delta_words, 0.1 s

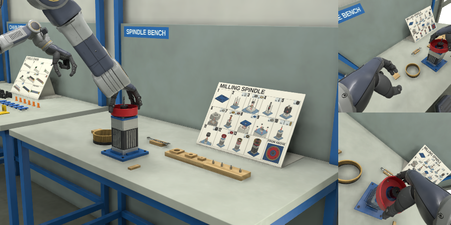R -179 340 1567, 0 100 0, 72 0 69, 96, tips 15 -14 122, 21 106 124, 4 104 126, -12 101 122, -28 101 104. L -459 230 1775, 18 94 -29, -86 0 -50, 38, tips 15 -20 124, 23 -73 126, 7 -74 125, -10 -40 66, -21 -39 60. Base. Camera 1382, 0 22 98, 100 -1 0

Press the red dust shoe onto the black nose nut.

R down 2 near 1 close 7t499531505i499483503m501488501r502492501l500500500 L right 0 close 1t500500500m500500500r500500499l500500500 B500500500
